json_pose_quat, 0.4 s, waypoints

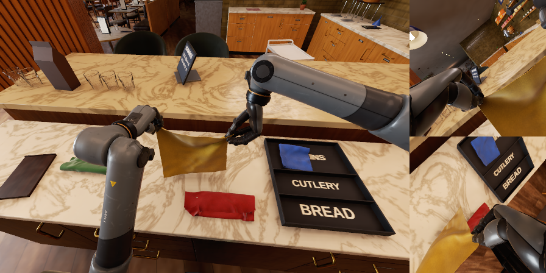R 509 -38 264, -23 74 -64, -14 -67 -73, 0, tips 16 42 124, 24 50 125, 6 47 125, -13 48 121. L 515 201 279, 52 -6 -85, -84 11 -52, 0, tips 17 -45 123, 24 -53 125, 6 -49 123, -13 -48 121. Base. Head 6 46. Camera 130 8 644, 69 7 -72, 10 -100 0
{"right": {"position": [0.509, -0.038, 0.264], "rotation": [0.405, -0.904, 0.015, 0.134], "gripper": 0.000, "thumb": [0.016, 0.042, 0.124], "index": [0.024, 0.050, 0.125], "middle": [0.006, 0.047, 0.125], "ring": [-0.013, 0.048, 0.121]}, "left": {"position": [0.515, 0.201, 0.279], "rotation": [0.182, -0.635, 0.723, -0.203], "gripper": 0.000, "thumb": [0.017, -0.045, 0.123], "index": [0.024, -0.053, 0.125], "middle": [0.006, -0.049, 0.123], "ring": [-0.013, -0.048, 0.121]}, "base": [0.000, 0.000, 0.000], "head": [0.098, 0.799]}

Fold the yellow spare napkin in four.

{"right": {"position": [0.507, -0.039, 0.262], "rotation": [0.405, -0.905, 0.014, 0.130], "thumb": [0.021, 0.072, 0.109], "index": [0.022, 0.031, 0.116], "middle": [0.006, 0.039, 0.120], "ring": [-0.012, 0.048, 0.121]}, "left": {"position": [0.517, 0.202, 0.279], "rotation": [0.180, -0.638, 0.721, -0.202], "thumb": [0.021, -0.070, 0.110], "index": [0.023, -0.036, 0.117], "middle": [0.006, -0.043, 0.120], "ring": [-0.012, -0.048, 0.121]}, "base": [0.000, 0.000, -0.001], "head": [0.095, 0.799]}
